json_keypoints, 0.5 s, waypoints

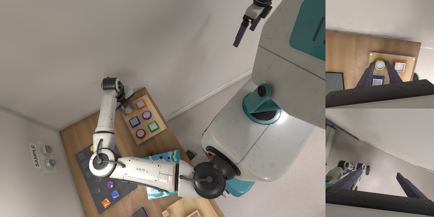R 308 -404 223, 0 0 -100, 0 -100 0, 128. L 532 228 28, 0 0 -100, -2 -100 0, 44. Base. Camera 122 301 835, 32 -24 -92, -71 -70 -6
{"right": {"points": [308.0, -404.0, 343.5, 308.0, -330.0, 223.5, 308.1, -478.0, 223.5]}, "left": {"points": [532.1, 227.7, 148.2, 531.7, 195.3, 28.3, 532.8, 259.7, 28.2]}, "base": [0.0, 0.0, 0.000]}

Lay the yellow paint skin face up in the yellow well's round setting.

{"right": {"points": [308.1, -404.1, 343.5, 308.1, -330.1, 223.5, 308.2, -478.1, 223.5]}, "left": {"points": [531.7, 231.8, 171.0, 531.3, 201.7, 51.1, 532.4, 261.4, 51.0]}}
